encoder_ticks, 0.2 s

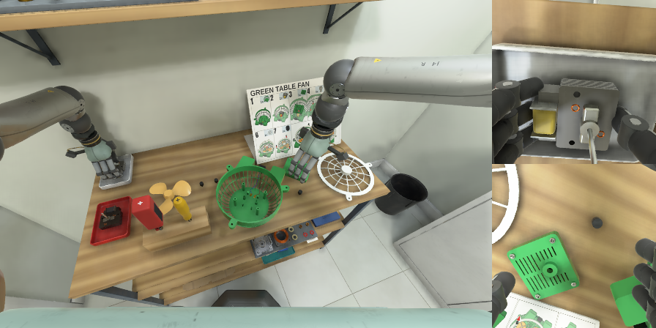R joints 110 36 -118 100 -71 13 16, 548 -210 127, 1 0 -100, -72 70 0, 106, tips 0 -63 145, 23 61 147, 0 61 147, -23 61 147. L joints 93 44 -121 46 -69 21 -67, 609 531 31, -1 0 -100, 95 30 -1, 60, tips 0 39 145, 23 -35 146, 0 -39 146, -23 -35 147. Torso joints 710. Base. Head 0 50. Camera 133 1 632, 64 0 -77, 0 -100 0
3305,2453,706,3181,1237,2200,2235,106,0,-63,145,23,61,147,0,61,147,-23,61,147,3102,2553,669,2574,1257,2287,1282,60,0,39,145,23,-35,146,0,-39,146,-23,-35,147,710,0,0,2048,2049,2617

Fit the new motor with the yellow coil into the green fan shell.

3305,2455,707,3183,1237,2200,2236,106,0,-63,145,23,61,147,0,62,146,-23,61,147,3139,2569,679,2611,1223,2271,1298,45,0,6,135,23,-15,142,0,-21,143,-23,-16,142,710,0,0,2048,2049,2617
